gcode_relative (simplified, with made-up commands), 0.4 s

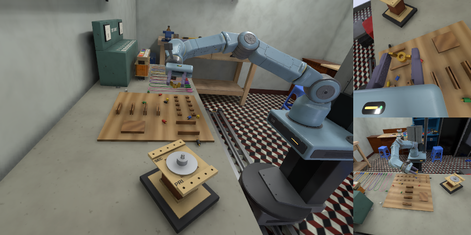R 771 95 167, 16 90 -41, 98 -17 0, 41. Base. Camera 811 701 377, -11 -85 -51, -99 7 9

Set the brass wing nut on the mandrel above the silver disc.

G91 G1 X0.0 Y0.0 Z0.0 A0.0 B0.0 C0.0 S31.5
M100 (base) 0.0 95.9 -0.1
